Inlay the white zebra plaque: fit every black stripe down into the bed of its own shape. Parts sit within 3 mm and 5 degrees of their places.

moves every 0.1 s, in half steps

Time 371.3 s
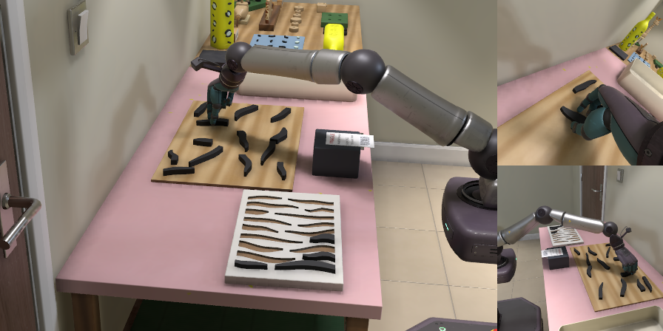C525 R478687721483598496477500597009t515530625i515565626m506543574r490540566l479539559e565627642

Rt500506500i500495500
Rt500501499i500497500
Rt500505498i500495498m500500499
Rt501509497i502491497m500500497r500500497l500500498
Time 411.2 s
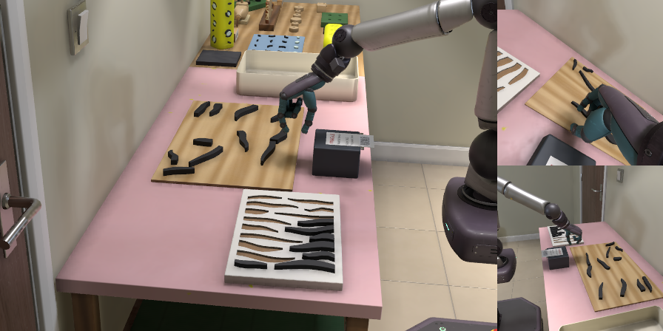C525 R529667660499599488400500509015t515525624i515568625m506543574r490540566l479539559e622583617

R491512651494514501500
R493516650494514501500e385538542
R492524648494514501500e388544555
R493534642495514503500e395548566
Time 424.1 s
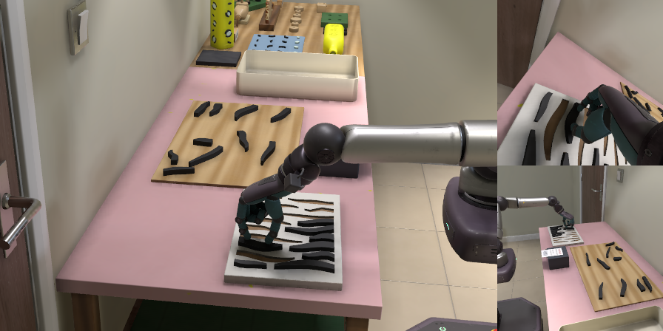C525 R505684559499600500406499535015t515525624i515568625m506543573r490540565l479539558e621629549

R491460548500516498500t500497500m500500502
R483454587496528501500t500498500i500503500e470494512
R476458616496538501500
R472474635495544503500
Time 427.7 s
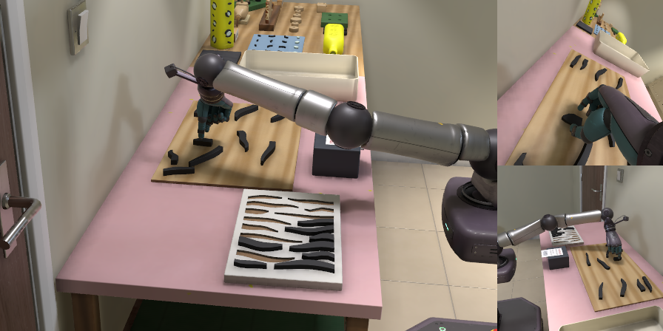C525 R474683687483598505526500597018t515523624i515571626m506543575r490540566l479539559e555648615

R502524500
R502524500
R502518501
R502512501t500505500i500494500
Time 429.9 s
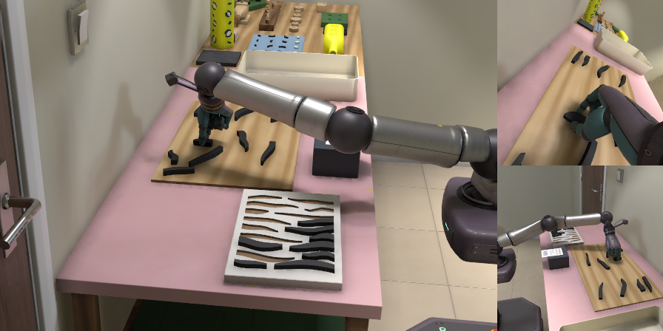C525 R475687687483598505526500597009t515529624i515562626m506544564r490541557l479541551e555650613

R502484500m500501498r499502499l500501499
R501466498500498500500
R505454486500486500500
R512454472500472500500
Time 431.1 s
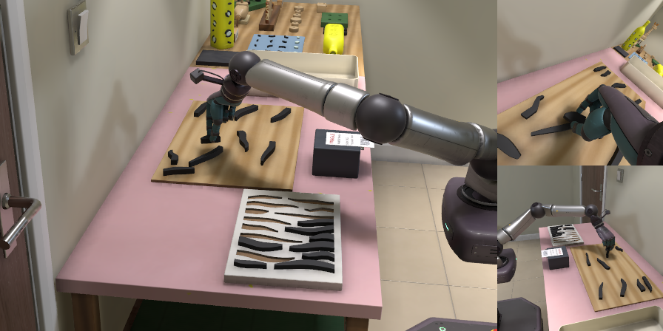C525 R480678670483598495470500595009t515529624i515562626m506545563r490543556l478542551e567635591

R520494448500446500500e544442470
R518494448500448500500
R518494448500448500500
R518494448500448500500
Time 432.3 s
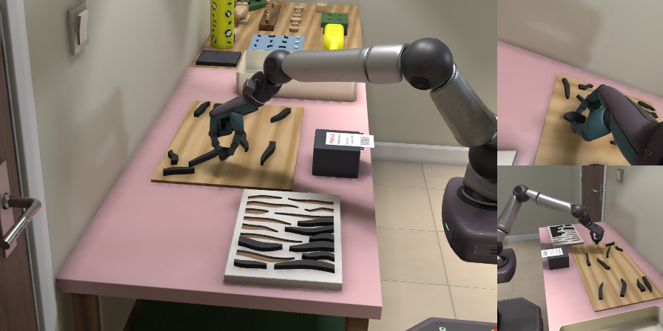C525 R488676645493598484408500540009t515529624i515562626m506545563r490543556l478542551e587607593

R518496448500448502500
R518496448500448502500
R518498448498446500500
R517498446498446500500
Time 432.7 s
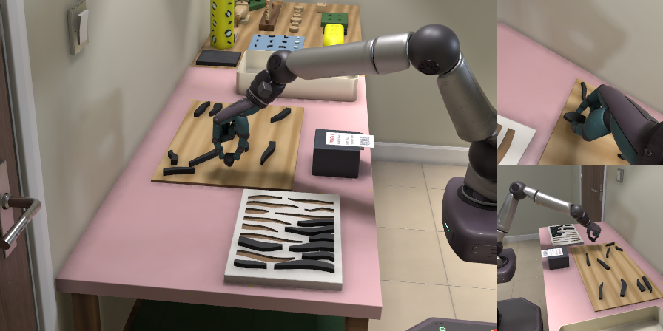C525 R491676637498598483401500513009t515529624i515562626m506545563r490543556l478542551e590601599

R516498449500446500500e504486526
R515496447500446500500e501492520
R517498446500446500500e499496519
R517498446498446500500e497498519
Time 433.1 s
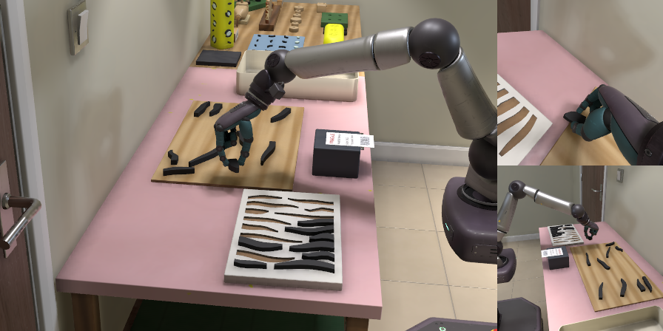C525 R493676628503599483401500484009t515529624i515562626m506545563r490543556l478542551e591599603

R518500448498448500500
R517500446498448500500
R517500446500448500500
R517500446500446500500
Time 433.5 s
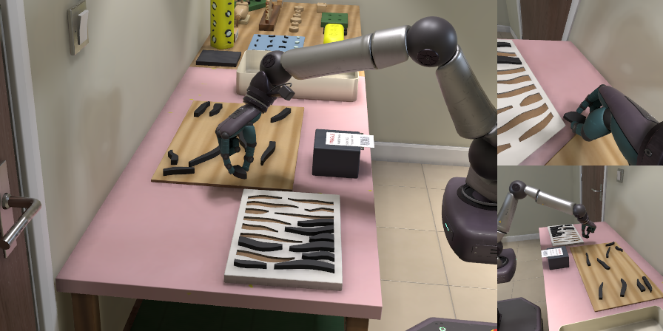C525 R496676620507598484410500457009t515529624i515562626m506545563r490543556l478542551e591599605

R517502446500446500500
R518502448498446500500
R518502448498448500500e480514503
R517502446498448500500
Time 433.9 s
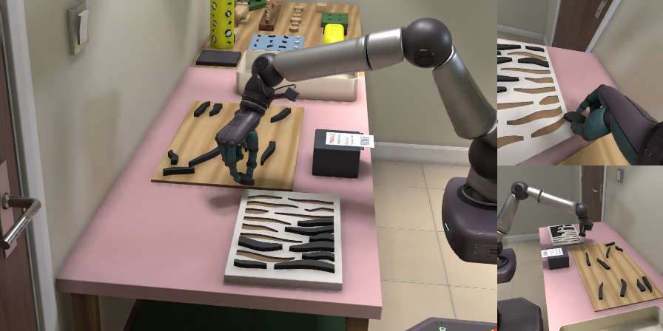C525 R498677612512598487426500433009t515529624i515562626m506545563r490543556l478542551e588600607

R517504446500448500500
R517504446500446500500
R517504446500446500500
R518508448498446500500
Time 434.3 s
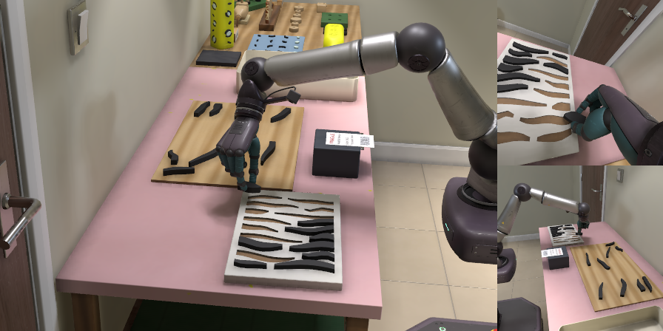C525 R501678603515599491447500415009t515529624i515562626m506545563r490543556l478542551e585602606

R517510446498446500500
R518512448498448500500
R515516455500456500500e476526487
R513518464500464500500
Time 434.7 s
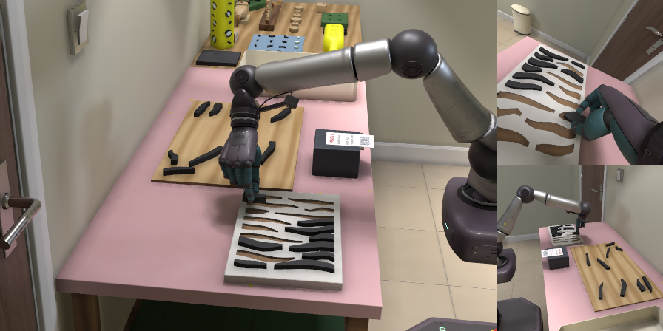C525 R503680595516599495472500404009t515529624i515562626m506545563r490543556l478542551e582606606

R509514477
R505508488
hold
hold
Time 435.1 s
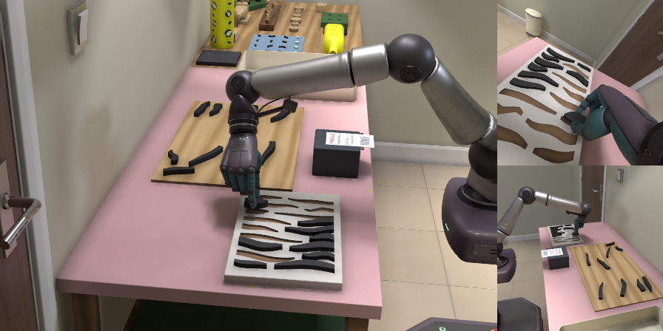C525 R504682593517598496479500402009t515529624i515562626m506545563r490543556l478542551e580608605

hold
hold
Rt500509497
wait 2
R505504503500498500500
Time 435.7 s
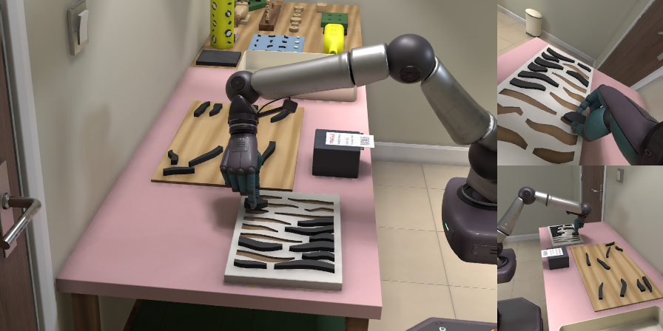C525 R504682593517598496479500402009t515529624i515562626m506545563r490543556l478542551e580608605

R505510503
R505514503
R503514503
R502512501
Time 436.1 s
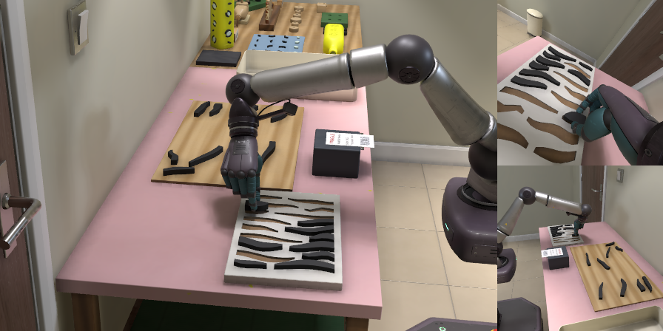C525 R505684593517598496480500402009t515529624i515562626m506545563r490543556l478542551e580608605

R502510501
R502514501
R502516501
hold
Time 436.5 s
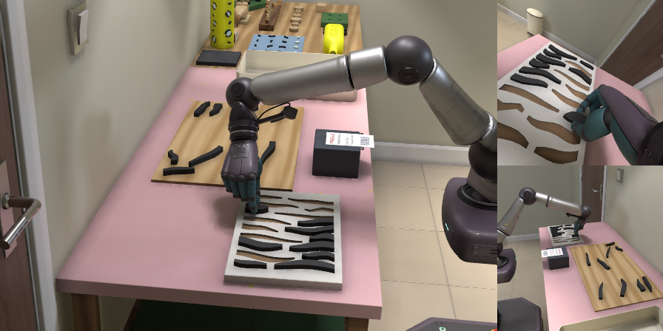C525 R505686593517598496480500402009t515529624i515562626m506545563r490543556l478542551e580608605

hold
hold
hold
hold
R502502501t500508499i501492498
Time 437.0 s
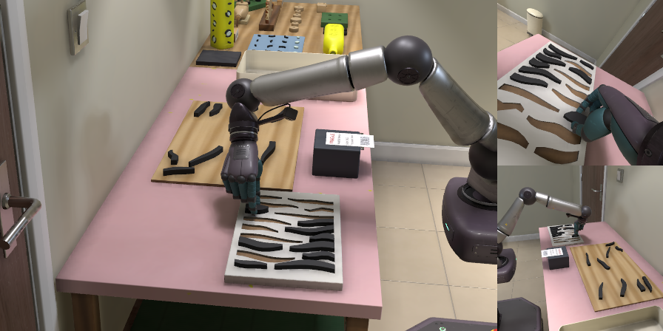C525 R505686593517598496480499402010t515528624i515562626m506545563r490543556l478542551e579609605

R503498503t500503499i500497499
Rt500499500i500501500
R503496503t500497500i500503500
R502490501t500496500i500504500
R502484501
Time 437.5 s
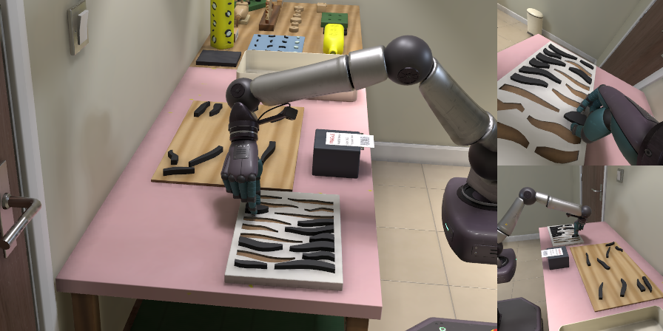C525 R505685593517598496480500402015t515525624i515566626m506545563r490543556l478542551e580608605

R500476502t500501500i499504500m500500501r500500501l500500501
R502474501500500502500t500501500m500499505r500500503l500499503
R503478503502506510500i500502500m500498507r500499503l501497504
R507486504505514519500t500504501i501493500m500499510r500498509l501498508
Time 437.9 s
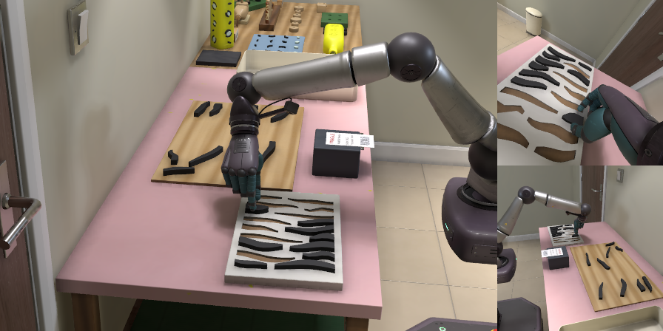C525 R505682594515599497478500402015t515526624i515569626m506543568r490542559l478540554e581607605

R509492504506520525500i501493500
R512496505509528529500t500504500i500493499e564452478
R509498504509556520500t500501499i500497499e577452470
R507498504507590513500t500502499i500497499m500500499r500500499l500500499e589452461
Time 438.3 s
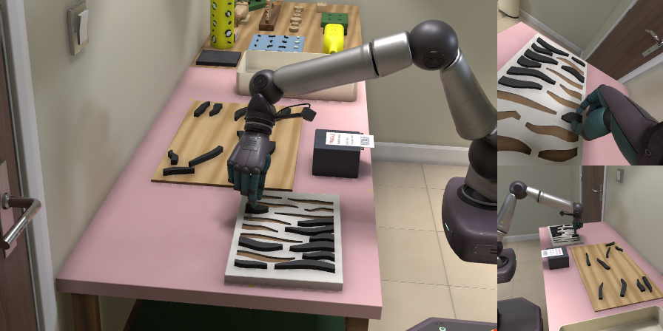C525 R505682594502600500460500408007t515530624i515561625m506543574r490540566l478539560e590600602

R505498503503618505500t500503500i500499500m500501500r501500500l501500500
R503498503500632502500t500500501
R503500503500638502500t500499500m500500499r500500499l501500500e589486420
R503500503500634502500t499500500i500501500m500500501r499500500
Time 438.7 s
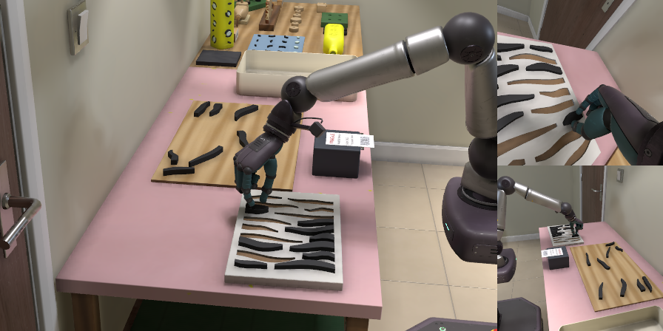C525 R506682594502600500411501455006t515530624i516560625m507544573r490540565l479539559e605594595

R500496502500616502500t500502500i500499500m500499500
R500494502501590504500t500502500r500500499l500500499e543548386
R498498500501560504500m500500499
R500508500i500501500m500500501r500500501l500500501
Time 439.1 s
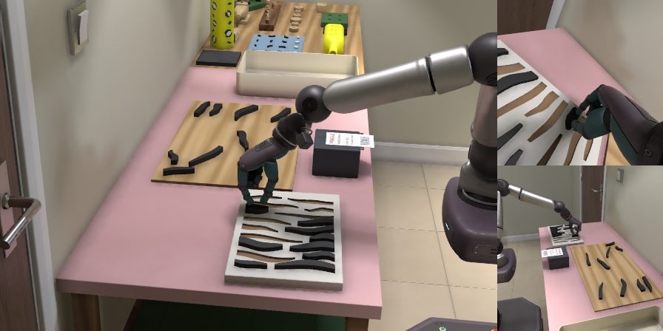C525 R505682594500600500400500500004t515532624i516560625m507543573r490540565l479539558e613599578

R502516500
R502522501l500500501
R502528501
R502532501i499502501
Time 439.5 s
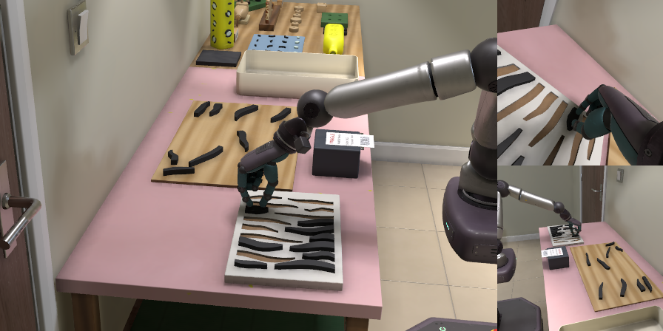C525 R505684594499600500400499504003t515533624i516560625m507543575r490540566l479539560e613601575

R502532501
Rt500501500i500501500m500500499r500500499l500500499
Ri500501500m500500498
hold
Rr500500499l501500499
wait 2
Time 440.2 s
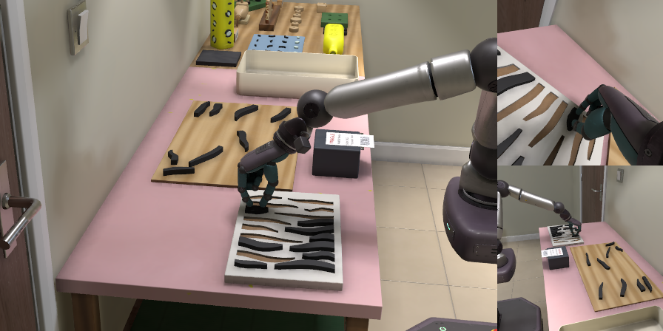C525 R505684594499600499400499505004t515532624i516559625m507543573r490540565l479539558e612601576

R504516501
R503496503t500499501i499502501
R495476522501504498500t500497501i499504501m500500501r500500501l500500501
R485456547500512500500t500496501i499505501
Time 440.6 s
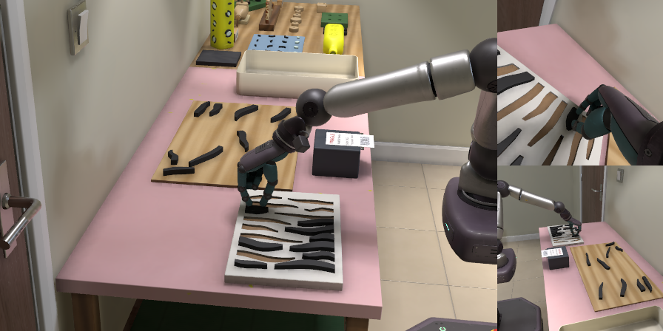C525 R505683596500600500400500505006t515531625i515562626m507543573r490540565l479539559e613601576

R470450584500520500500i499505500r500500501e470508505
R460456611500528500500t500498500r500500501e449516509
R453472632500532500500i500501500e431526511
R449482641500536500500
